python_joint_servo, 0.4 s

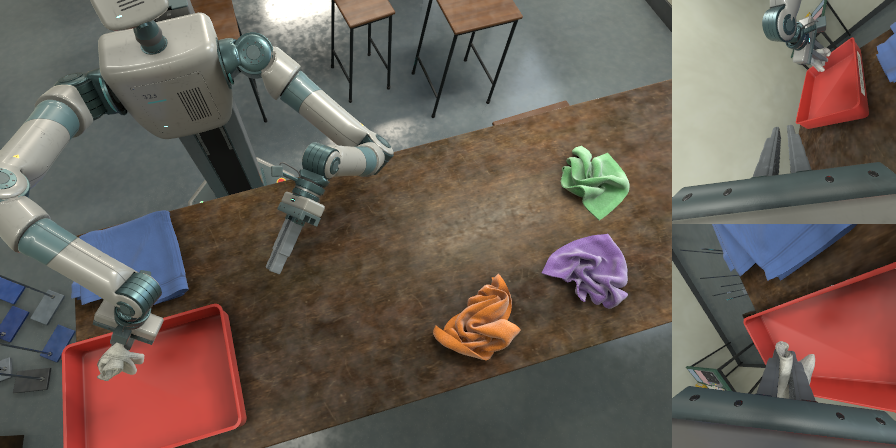R joints 117 14 -128 75 -84 91 -101, 739 -248 195, 14 -55 -82, 50 76 -42, 14. L joints 54 39 -21 120 -116 71 145, 690 162 320, 70 -63 -33, -63 -35 -69, 13. Torso joints 713. Base. Camera 1030 245 1238, -40 8 -91, 27 96 -4
right.servo_j([2.048, 0.252, -2.230, 1.316, -1.459, 1.582, -1.767])
right.gripper.move(0.014)
left.servo_j([0.945, 0.673, -0.371, 2.089, -2.030, 1.239, 2.533])
left.gripper.move(0.013)
torso.move(0.713)
base.move(0.000, 0.000, 0.000)

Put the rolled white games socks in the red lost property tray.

right.servo_j([2.018, 0.214, -2.294, 1.289, -1.512, 1.646, -2.069])
right.gripper.move(0.008)
